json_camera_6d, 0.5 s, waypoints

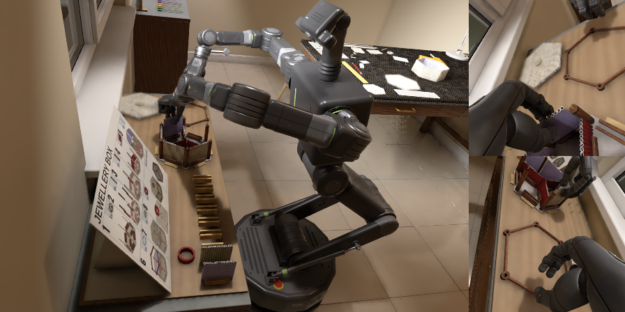R -165 -282 1463, -14 78 61, -34 54 -77, 21, tips 15 29 124, 24 65 125, 6 65 125, -10 41 66, -21 39 60. L -222 -130 1238, -19 77 61, 61 58 -54, 3, tips 15 -37 124, 24 -55 125, 6 -55 126, -10 -42 58, -22 -41 53. Base. Camera 775, 14 -78 -61
{"right": {"position": [-0.165, -0.282, 1.463], "rotation": [0.928, 0.318, -0.193, -0.343, 0.536, -0.771], "gripper": 0.021, "thumb": [0.015, 0.029, 0.124], "index": [0.024, 0.065, 0.125], "middle": [0.006, 0.065, 0.125], "ring": [-0.010, 0.041, 0.066], "little": [-0.021, 0.039, 0.060]}, "left": {"position": [-0.222, -0.130, 1.238], "rotation": [0.768, -0.267, 0.583, 0.611, 0.578, -0.541], "gripper": 0.003, "thumb": [0.015, -0.037, 0.124], "index": [0.024, -0.055, 0.125], "middle": [0.006, -0.055, 0.126], "ring": [-0.010, -0.042, 0.058], "little": [-0.022, -0.041, 0.053]}, "base": [0.000, 0.000, 0.000]}

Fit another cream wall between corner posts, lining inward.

{"right": {"position": [-0.165, -0.282, 1.463], "rotation": [0.928, 0.318, -0.192, -0.343, 0.536, -0.771], "gripper": 0.021, "thumb": [0.015, 0.028, 0.124], "index": [0.024, 0.065, 0.125], "middle": [0.006, 0.065, 0.125], "ring": [-0.010, 0.041, 0.065], "little": [-0.021, 0.039, 0.060]}, "left": {"position": [-0.224, -0.124, 1.242], "rotation": [0.768, -0.267, 0.583, 0.612, 0.576, -0.542], "gripper": 0.000, "thumb": [0.015, -0.043, 0.122], "index": [0.023, -0.053, 0.125], "middle": [0.006, -0.052, 0.124], "ring": [-0.010, -0.042, 0.058], "little": [-0.021, -0.040, 0.054]}, "base": [0.000, 0.000, 0.000]}
